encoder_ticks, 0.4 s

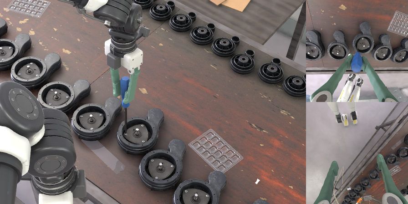R joints 156 -9 -92 87 -83 39 -172, 424 85 406, 0 0 -100, 0 100 0, 124. L joints -26 132 18 80 -49 39 -23, 564 574 181, -2 -14 -99, 63 -77 9, 23. Torso joints 465. Camera 503 -343 1241, 10 64 -77, 99 -12 3
3825,1944,998,3037,1107,2495,91,124,1757,3552,2253,2953,1489,2489,1789,23,465

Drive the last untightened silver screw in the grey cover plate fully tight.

3826,1943,998,3035,1107,2495,90,124,1771,3604,2144,2958,1621,2532,1375,0,465
